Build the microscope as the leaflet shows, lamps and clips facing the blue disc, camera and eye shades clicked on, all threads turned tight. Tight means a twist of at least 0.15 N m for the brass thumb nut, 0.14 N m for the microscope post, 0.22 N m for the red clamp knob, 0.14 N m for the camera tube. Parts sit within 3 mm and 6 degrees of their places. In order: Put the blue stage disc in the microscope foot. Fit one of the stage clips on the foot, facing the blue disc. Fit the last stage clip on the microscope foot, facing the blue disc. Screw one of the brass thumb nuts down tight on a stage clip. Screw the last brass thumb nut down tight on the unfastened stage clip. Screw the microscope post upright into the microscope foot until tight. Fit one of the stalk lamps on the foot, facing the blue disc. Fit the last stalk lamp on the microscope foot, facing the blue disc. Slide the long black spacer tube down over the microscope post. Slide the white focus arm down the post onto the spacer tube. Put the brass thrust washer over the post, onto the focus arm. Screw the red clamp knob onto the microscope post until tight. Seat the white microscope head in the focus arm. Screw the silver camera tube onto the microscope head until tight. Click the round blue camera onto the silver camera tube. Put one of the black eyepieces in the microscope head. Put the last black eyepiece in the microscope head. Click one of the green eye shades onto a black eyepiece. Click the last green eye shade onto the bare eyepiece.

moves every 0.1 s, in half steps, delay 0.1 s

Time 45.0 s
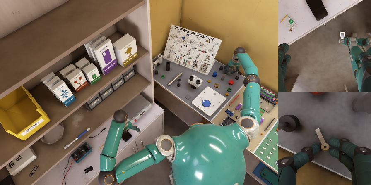C557 R660836504500600501402500519016t500483645i512516647m488516647e654769430 L457790362500600500598500520126t500575645i512426647m488426647e442753291

hold
R500506500498500500500t500503500i500496500m500496500
R498504500t500504500i500495500m500495500
hold
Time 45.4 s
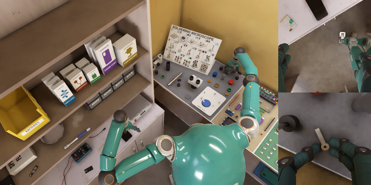C557 R659836505500600500402500519015t500483645i512515647m488515647e654770431 L457790362500600500598500520126t500575645i512426647m488426647e442753292

Rt500505500i500494500m500494500
Rt500505500i500495500m500494500
Rt500499500i500499500
Rt500499500m500493499
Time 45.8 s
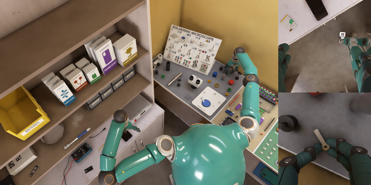C557 R659836505500600500402500519008t500487646i512511647m488512648e653770431 L457790362500600500598500520126t500575645i512426647m488426647e442753292

Rm500492499
Rt500510497i500493497m500493497
Rt500517492i500487494m500488494
Rt500523489i500482492m500484492
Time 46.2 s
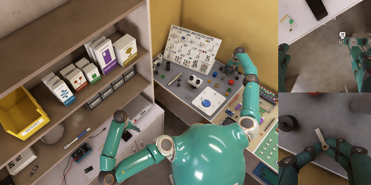C557 R659836505500600500402500519005t500488645i512510646m488509647e653770431 L457790362500600500598500520126t500575645i512426647m488426647e442753292

R504500498t500520490m500484492
R502484500t500513494i500485494m500486494
R500462500t500512493i500487494
R498428498t500514493m500487494
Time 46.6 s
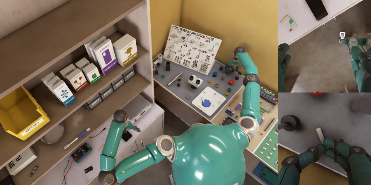C557 R659834505500600500402500519000t500494643i512505645m488506646e654769431 L457790362500600500598500520126t500575645i512426647m488426647e442753292

R495410489500496500500
R486416478500478500500
R479432468498458500500
R474448459498440500500e546450465
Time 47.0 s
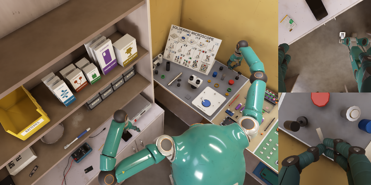C557 R657817501500600500400500508000t500494643i512505645m488506646e659758428 L457790362500600500598500520126t500575645i512426647m488426647e442753291

R469458452500428502500
R467468448500426502500
R467474448500424502500
R469482450500424500500
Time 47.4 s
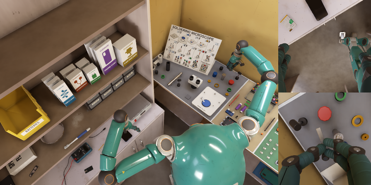C557 R651808491500600500410500457000t500494643i512505645m488506646e669749420 L457790362500600500598500520126t500575645i512426647m488426647e442753292

R469486450500424500500
R471490453500424502500
R473492455498426502500
R473494455498426500500
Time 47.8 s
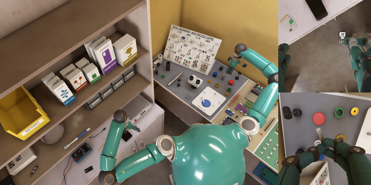C557 R644805480500600500448500415000t500494643i512505645m488506646e676747414 L457790362500600500598500520126t500575645i512426647m488426647e442753292

R473496455500424500500e516492482
R473498457500424502500e514490483
R473498457500424502500
R473500457500426502500
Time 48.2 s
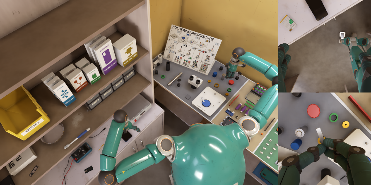C557 R638805471500600500502500400000t500494643i512505645m488506646e680745410 L457790362500600500598500520126t500575645i512426647m488426647e442753292

R473506457500426500500
R473508457500426500500
R475508457500424502500
R475510457500424502500
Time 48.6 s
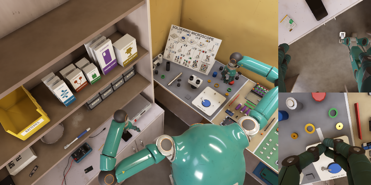C557 R632806461500600500555500417000t500494643i512505645m488506646e682746408 L457790362500600500598500520126t500575645i512426647m488426647e442753292

R475512457500424500500e505496492
R475516457500426500500
R473516457500424502500
R475520457500424502500
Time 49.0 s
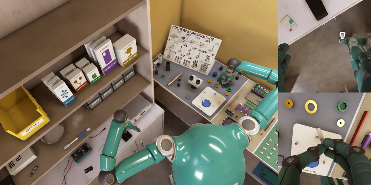C557 R626809452500600500591500459000t500494643i512505645m488506646e684745406 L457790362500600500598500520126t500575645i512426647m488426647e442753292

R473522455500424500500
R473524453500426500500
R471524453500426502500
R469526450500426502500e495502506
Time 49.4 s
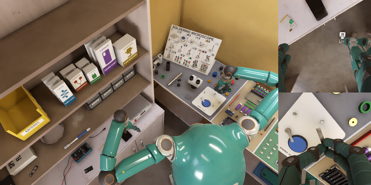C557 R620814442500600500599500515000t500494643i512505645m488506646e684747406 L457790362500600500598500520126t500575645i512426647m488426647e442753292

R467528448500424502500e491500509
R468530446500428502500
R469534448500436500500
R478532463500456500500
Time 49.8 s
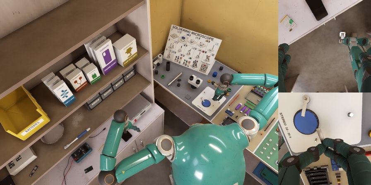C557 R613820431500600500577500564000t500494643i512505645m488506646e683748408 L457790362500600500598500520126t500575645i512426647m488426647e442753292

R486530476500476502500
R493520489
R498506496498498500500
hold
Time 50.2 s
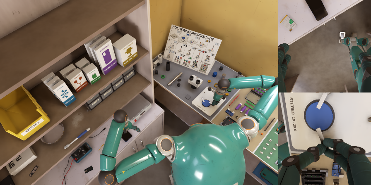C557 R610825426500600500565501576000t500494643i512505645m488506646e681751410 L457790362500600500598500520126t500575645i512426647m488426647e442753292

R500500502500500500500
hold
hold
R500500502498498504500
R500502504495496508500
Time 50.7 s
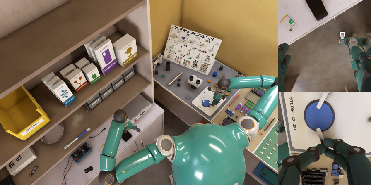C557 R611825427500600499565501576000t500494643i512505645m488506646e681751411 L457790362500600500598500520126t500575645i512426647m488426647e442753292

R502504504493496509500
R502504502493496509500
R500504502
R500506500498500502500
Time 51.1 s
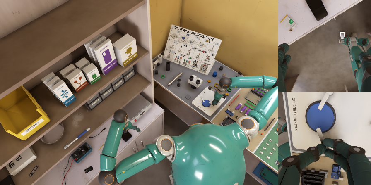C557 R610826427494600494562508578000t500494643i512505645m488506646e683751409 L457790362500600500598500520126t500575645i512426647m488426647e442753292

R500508500
R500508500
R500508500
R500508500
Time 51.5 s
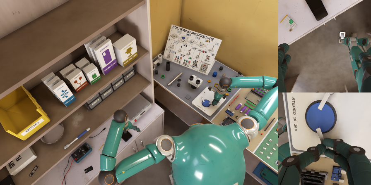C557 R610827427493600493562510578000t500494643i512505645m488506646e683752409 L457790362500600500598500520126t500575645i512426647m488426647e442753292

R500510500
R500510498
R500510498
R500510500
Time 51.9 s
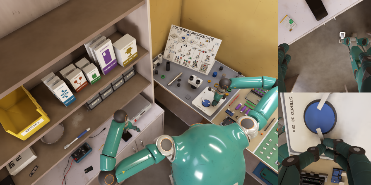C557 R610829427493600493562510578000t500494643i512505645m488506646e683753409 L457790362500600500598500520126t500575645i512426647m488426647e442753292

R500510500
R500510500
hold
R500500500
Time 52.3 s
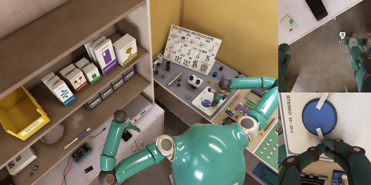C557 R610831427493600494562509578000t500493644i512505645m488506646e683754410 L457790362500600500598500520126t500575645i512426647m488426647e442753292

Rt500514491i500486493m500487493
Rt500513493i500487494m500488494
hold
hold
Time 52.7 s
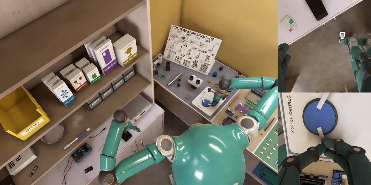C557 R610831427493600494562509578000t500494643i512506646m488505645e683754410 L457790362500600500598500520126t500575645i512426647m488426647e442753292

Rt500515492i500485493m500487494
hold
R500504500500496500500
R500504500500490500500t500516492i500483492m500490495
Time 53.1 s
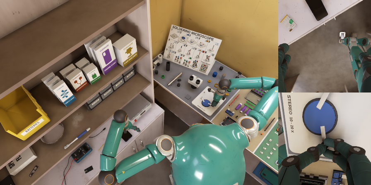C557 R610831427493600494562509578000t500494643i512507647m488503645e683754410 L457790362500600500598500520126t500575645i512426647m488426647e442753292

R500504500498486500500
R500504500498486500500i500483491
R502504500500488502500i500482491m500490495
R502504500500488502500
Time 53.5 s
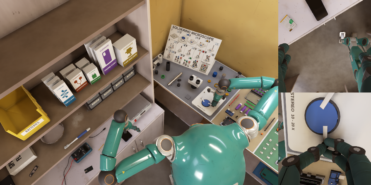C557 R610831427494600493555509583000t500495643i512507647m488503645e683754410 L457790362500600500598500520126t500575645i512426647m488426647e442753292

R502504500498490500500
hold
hold
R500504500500500500500
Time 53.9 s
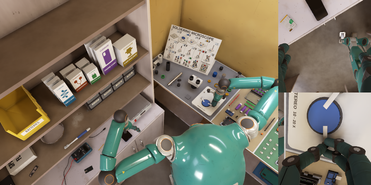C557 R610831427494600493549509587000t500495643i512508647m488503645e683754410 L457790362500600500598500520126t500575645i512426647m488426647e442753292

Ri500481490
hold
R500500500
hold
